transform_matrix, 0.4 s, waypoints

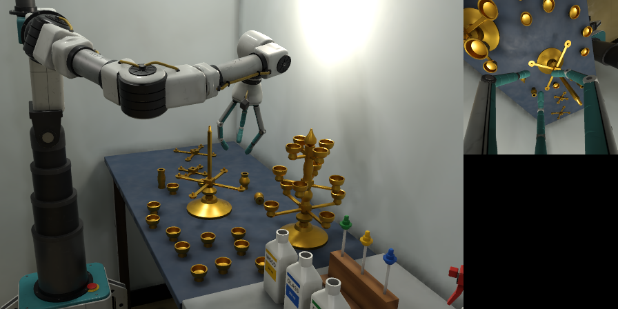R 503 -332 232, -5 24 -97, -53 82 23, 54, tips 0 -34 200, 29 17 199, -29 17 200. Base. Camera -6 -1597 719, 34 87 -35, 93 -35 2
matrix: -0.845 -0.532 -0.053 0.503 -0.529 0.815 0.236 -0.332 -0.082 0.227 -0.970 0.232; gripper: 0.054; thumb: 0.000 -0.034 0.200; index: 0.029 0.017 0.199; middle: -0.029 0.017 0.200
base: 0.000 0.000 0.000

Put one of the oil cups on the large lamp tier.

matrix: -0.589 -0.807 -0.040 0.550 -0.801 0.577 0.160 -0.287 -0.106 0.126 -0.986 0.261
